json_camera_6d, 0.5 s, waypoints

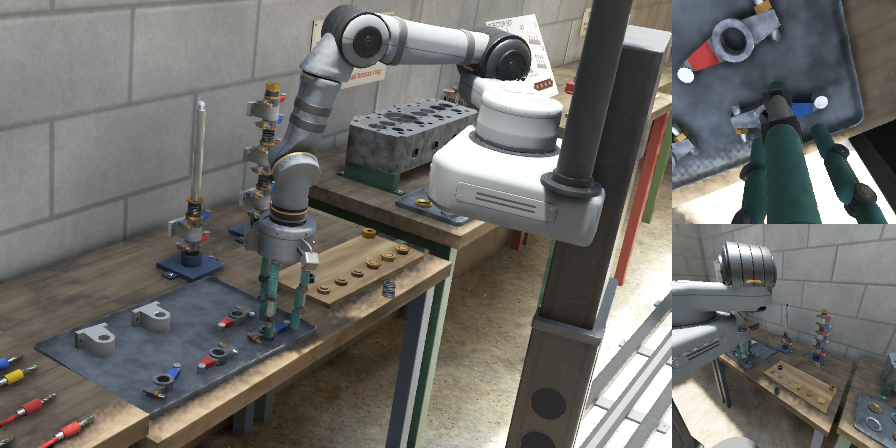R -108 175 1626, -13 92 37, 28 -32 91, 54. Base. Camera 812, 12 -92 -37
{"arm": {"position": [-0.108, 0.175, 1.626], "rotation": [-0.953, -0.217, 0.214, 0.276, -0.323, 0.905], "gripper": 0.054}, "base": [0.000, 0.000, 0.000]}

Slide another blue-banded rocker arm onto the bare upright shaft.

{"arm": {"position": [-0.110, 0.186, 1.630], "rotation": [-0.953, -0.216, 0.214, 0.277, -0.324, 0.905], "gripper": 0.054}, "base": [0.000, 0.000, 0.000]}
